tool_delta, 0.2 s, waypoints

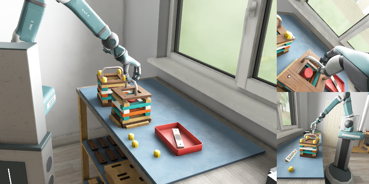R -19 491 1328, 1 100 -2, 90 0 44, 5, tips 15 37 124, 24 57 125, 6 57 126. Base. Camera 714, 1 38 92, 100 -3 0

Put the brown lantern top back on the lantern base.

R501499501500500500497t500503500i500500500m500499499 B500500500
